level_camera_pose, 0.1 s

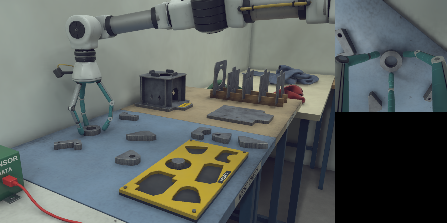R -235 307 865, 0 100 0, 45 0 89, 66, tips 0 -39 199, 34 20 199, -34 20 200. Base. Camera 1185, 0 28 96, 100 0 0
R441577466500600500545500589066t500500500i500500500m500500500 B500500500

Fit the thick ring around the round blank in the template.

R441577466500600500545500589063t500502500i498499500m502499500
